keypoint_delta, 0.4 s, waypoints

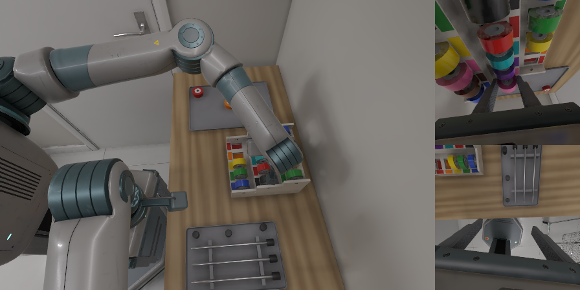R -151 495 70, 0 100 0, -11 0 -99, 128. L 127 649 380, -4 77 64, -100 0 -7, 49. Base. Camera 1556, -3 88 48, 100 3 0

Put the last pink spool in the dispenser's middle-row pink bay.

R500500501500500499500500499 L503508503505500501496500501 B500500500
